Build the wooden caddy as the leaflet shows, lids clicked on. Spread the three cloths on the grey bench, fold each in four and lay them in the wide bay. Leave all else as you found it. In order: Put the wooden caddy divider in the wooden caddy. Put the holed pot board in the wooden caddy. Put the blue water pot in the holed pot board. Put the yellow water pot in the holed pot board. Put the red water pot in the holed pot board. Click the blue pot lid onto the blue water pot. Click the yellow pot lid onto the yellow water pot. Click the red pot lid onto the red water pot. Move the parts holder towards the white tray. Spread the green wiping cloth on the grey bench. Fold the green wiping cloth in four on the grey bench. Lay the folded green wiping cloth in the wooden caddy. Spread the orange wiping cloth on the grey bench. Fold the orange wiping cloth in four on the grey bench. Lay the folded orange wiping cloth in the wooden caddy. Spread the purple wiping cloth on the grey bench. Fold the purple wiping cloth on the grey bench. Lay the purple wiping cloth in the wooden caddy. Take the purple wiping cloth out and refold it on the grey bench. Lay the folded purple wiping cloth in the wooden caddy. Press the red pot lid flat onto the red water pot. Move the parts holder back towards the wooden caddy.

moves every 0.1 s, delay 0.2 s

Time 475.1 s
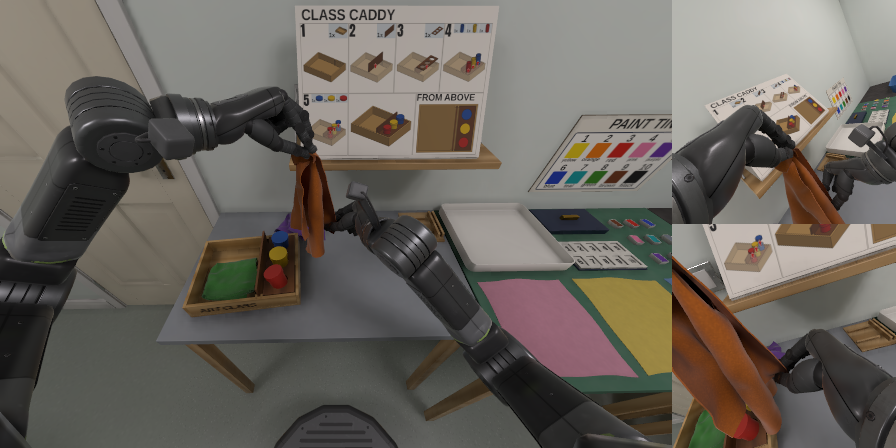C544 R495592348428562531539500592000t514538625i524548625m507550626r490540559l479539553e572617283 L486543341560574531450564442000t513461625i524452625m506447625r490457556l478459551e388573294 E500542

Rr499501499l500501499
hold
Rr499502499l500501499
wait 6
R510500499500500498500 L502503499499499500500
R519501499501498496500 L503507499497499500500
R526502500502497494500 L504510499495498500500
R529501500502497493500 L505511500495497500500
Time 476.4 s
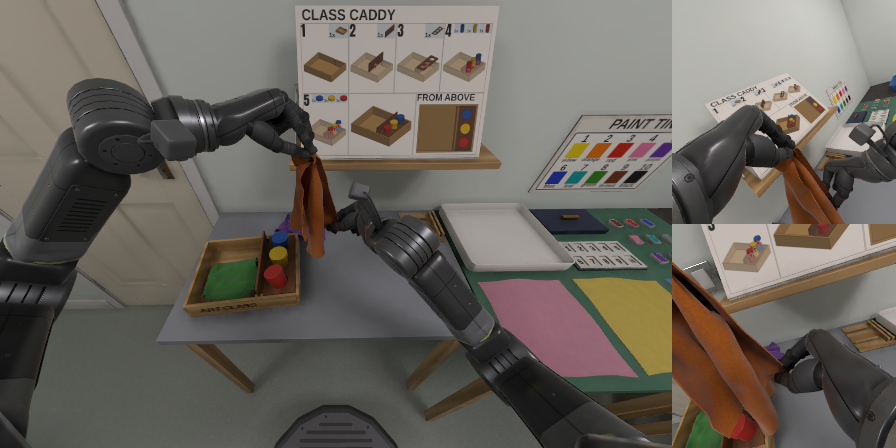C544 R498592348429563531539499592000t514538625i524548625m507550626r490543556l478542550e573617282 L487544341560574530451564440000t513461625i524452625m506447625r490457556l478459551e388573293 E500542

R531499499503497492500e532490495 L505512500494497500500
R532498499503496492500e534487494 L504514500494497500500
R533496499503496491500 L504515500493497500500
R533493499503495490500 L505516500493497500500
R532491498503495490500 L505516500493497499500
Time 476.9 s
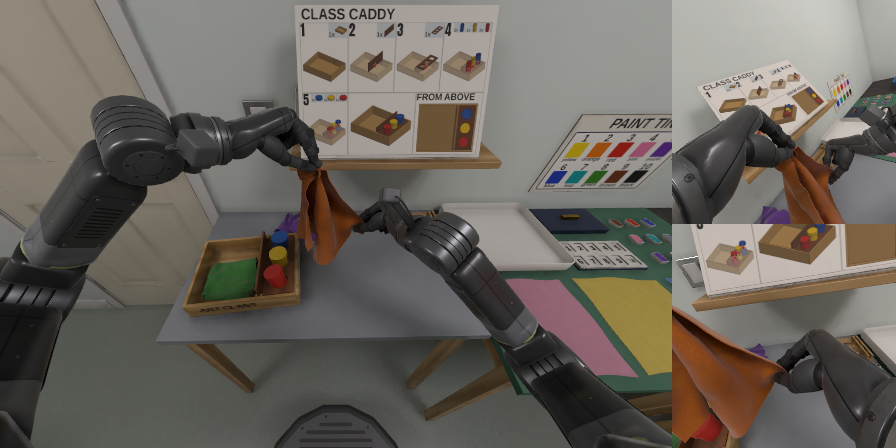C544 R513593348436571530532490594000t514538625i524548625m507550626r490543556l478542550e588613279 L488551341558577525454557432000t513461625i524452625m506447625r490457556l478459551e389575294 E500542

R531489498503495490500 L505518500492497499500
R530487497503495489500 L505519500492496500500
R528485497504495489500 L505518500492496500500
R525484496504495489500 L504518500492496500500
R522482496504495489500 L504519500491496500500
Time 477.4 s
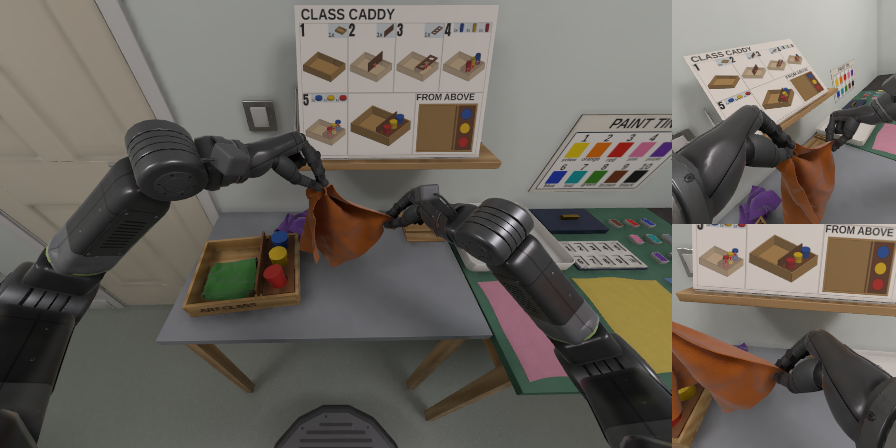C544 R530588347448580529521480596000t514538625i524548625m507550626r490543556l478542550e603604276 L491560341558580518459547422000t513461625i524452625m506447625r490457556l478459551e391579294 E500542

R519480496503495488500 L505518500492496499500
R516479496503496489500 L505518500492497499500
R512479495503496489500 L504519500492497500500
R510479495504495489500 L503518501492496500500
R506480495504495489500 L504517500492496500500
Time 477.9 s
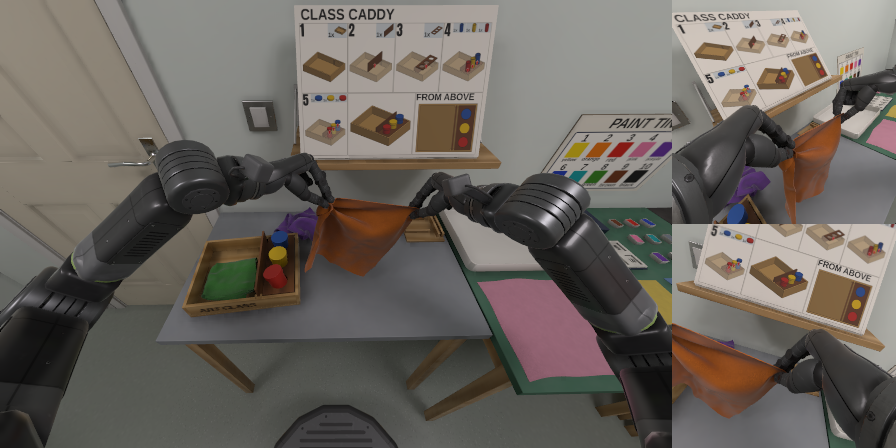C544 R540580345461587530509471595000t514538625i525548625m507550626r490543556l478542550e612593275 L493569341558581510464536414000t513461625i524452625m506447625r490457556l478459551e393583294 E500542

R503480495503495490500 L504517500492497500500
R500481495503496491500 L503516500493497500500
R499481495503496491500 L502515500494497499500
R496483494502496492500 L502514500494497499500
R495485495502496493500 L502513500494497500500
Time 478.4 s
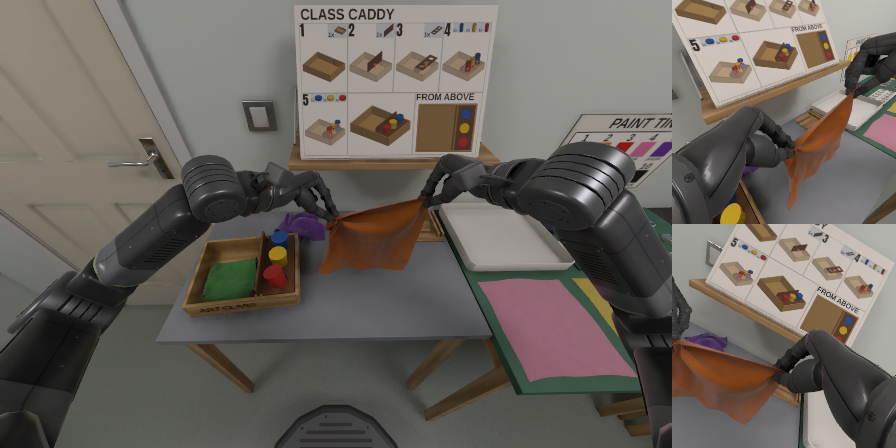C544 R543570343476591533495465593000t514538625i525548625m507550626r490543556l478542550e613585280 L495580342558582501470523407000t513461625i524452625m506447625r490457556l478459551e396587295 E500542

R494487496502497493500 L502511500495498500500
R495488496502498494500 L501509500496498500500
R497492497 L500505500
hold
R500498499
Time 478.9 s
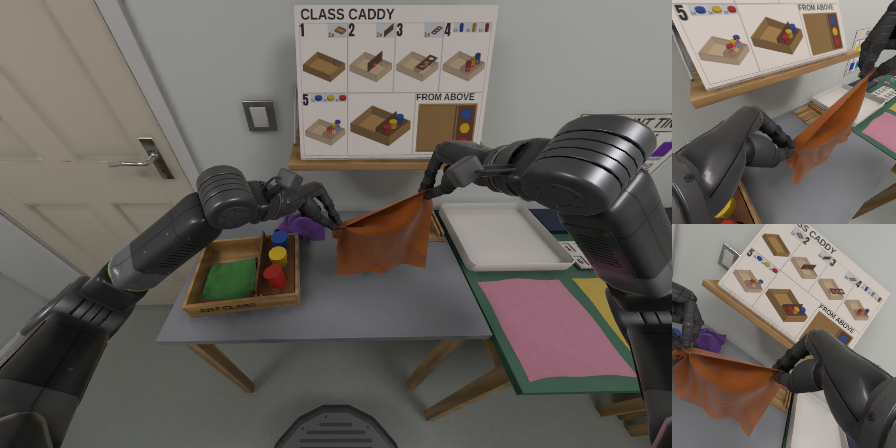C544 R541564341486593535485463592000t514538625i525548625m507550626r490543556l478542550e611579286 L497586342559581496474514404000t512460625i524452625m506447625r490457556l478459551e398590294 E500542

hold
hold
L497500499t503487496i499504499m500504498
L496500498500500501500t503497498i500495501m500497499r500501503l500501501
Lt503511499i502484501m500487500r500501504l501502505
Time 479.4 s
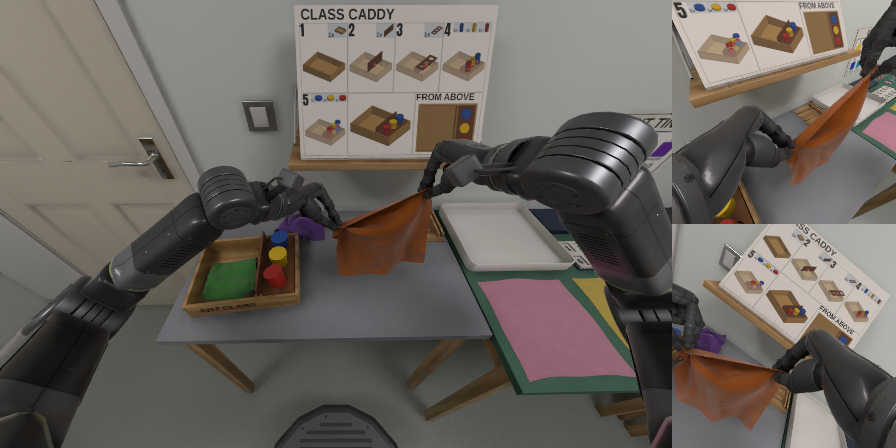C544 R541564341486593535485463592000t514538625i525548625m507550626r490543556l478542550e611578287 L497586342559581496474514404000t512460625i524452625m506447625r490457556l478459551e398590294 E500542

Lt503519500i500482501m500483501r500502508l501502508
Li500483500m500486501r500500505
Lt500509500r500500504
Li499496499
Lr500500502l500500501
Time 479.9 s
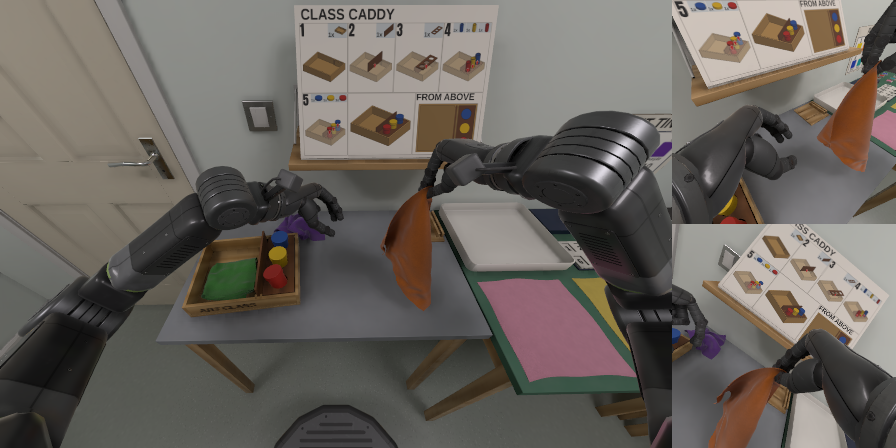C544 R541563341485593535485463592000t514538625i525548625m507550626r490543556l478542550e611578286 L496586342558581496474514404030t515476625i524431626m506430626r490459563l479461559e398590294 E500542

Lr500501501
Lr500501501
hold
hold
hold
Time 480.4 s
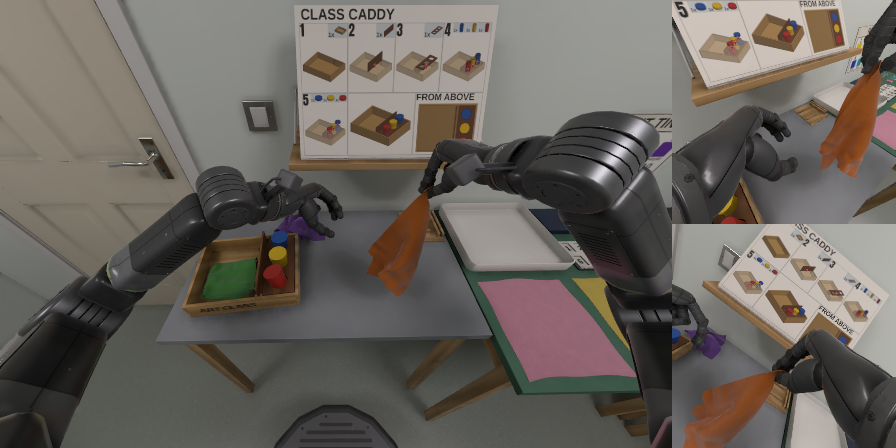C544 R541563341485593535485463592000t514538625i525548625m507550626r490543556l478542550e611578286 L496586342558581496474514404034t515478624i524429625m506428626r490460566l479461560e398590294 E500542

L500499498
hold
hold
hold
L501504499499499499500
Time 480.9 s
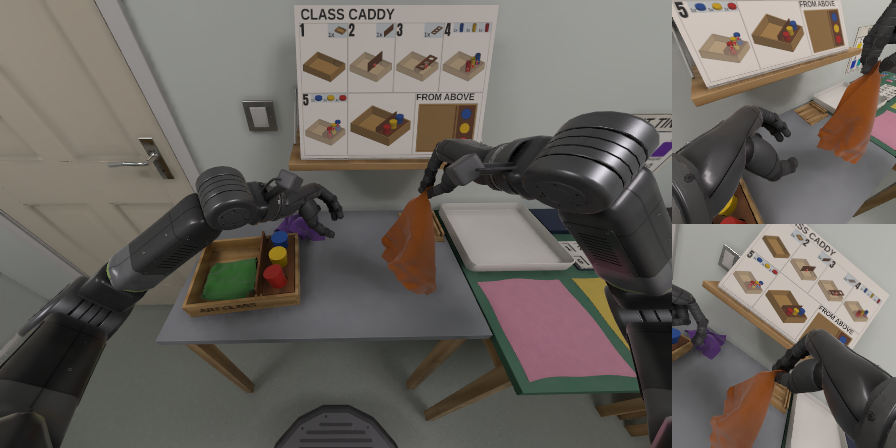C544 R541563341485593535485463592000t514538625i525548625m507550626r490543556l478542550e611578286 L496586342558581496474514404034t515478624i524429625m506428626r490460566l479461560e398590294 E500542

L503511499498498497500
L505518499497498496500
L506522499497497495500
L507524498496496494500
L507525498496496494500
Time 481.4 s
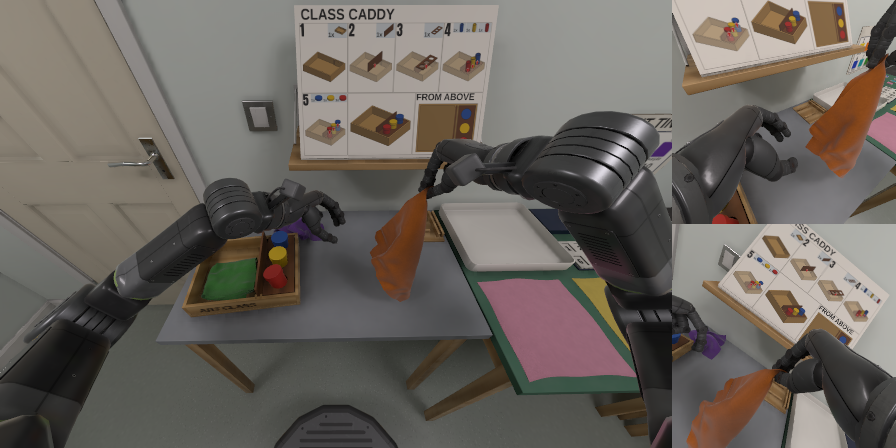C544 R541563341485593535485463592000t514538625i525548625m507550626r490543556l478542550e611578286 L498592342561579495477512403034t515478624i524429625m506428626r490460566l479461560e398593292 E500542

L507524499496497494500e503515489
L507524499496496494500e503514489
L507524499496496495500e505516488
L507525498496496495500e506517487
L507525499496496494500
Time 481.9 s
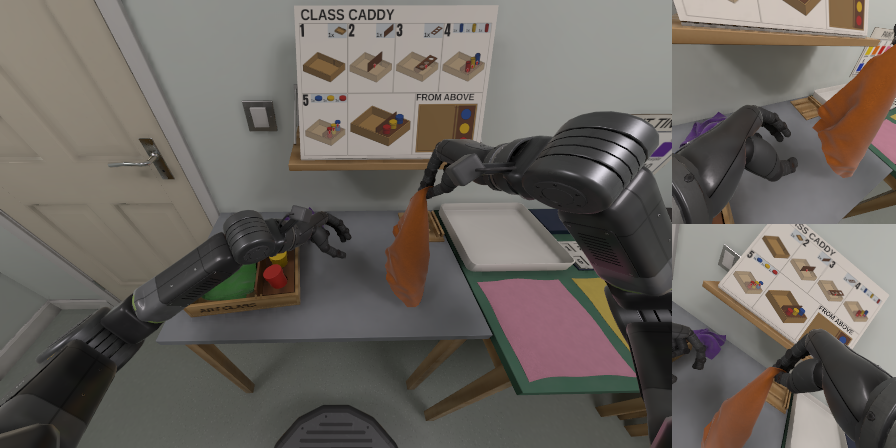C544 R541563341485593535485463592000t514538625i525548625m507550626r490543556l478542550e611578286 L502603341569572493484507402034t515478624i524429625m506428626r490460566l479461560e400602286 E500542

L507524499496497494500
L505519499497498496500
L503513499498498497500
L502506499
hold
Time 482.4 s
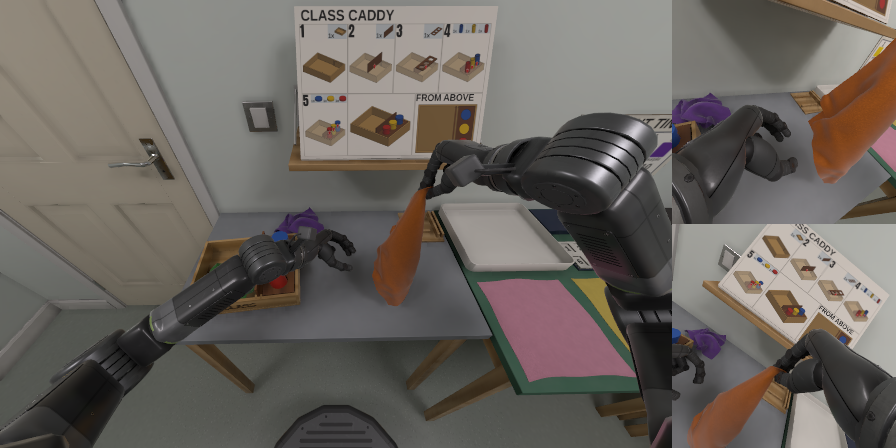C544 R541564341485593535485463592000t514538625i525548625m507550626r490543556l478542550e611578286 L506616341576565493490501401034t515478624i524429625m506428626r490460566l479461560e403610280 E500542

hold
hold
hold
hold
hold
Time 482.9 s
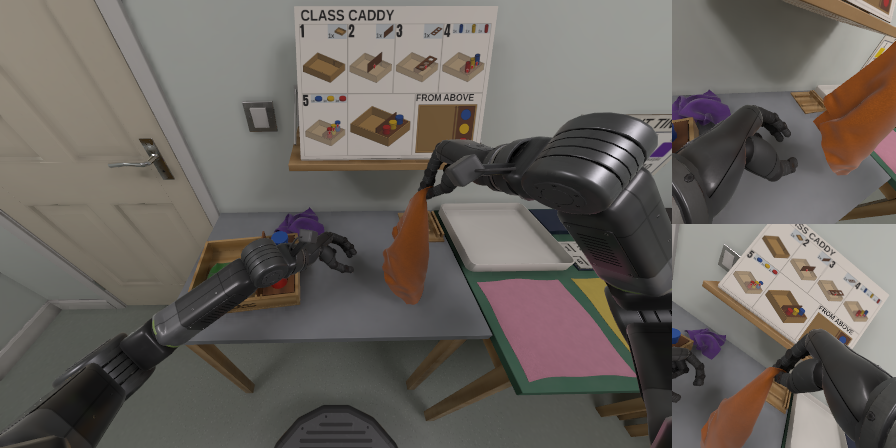C544 R541564341485593535485463592000t514538625i525548625m507550626r490543556l478542550e611578286 L506618341576564493491500400034t515478624i524429625m506428626r490460566l479461560e404612279 E500542

hold
hold
hold
hold
hold
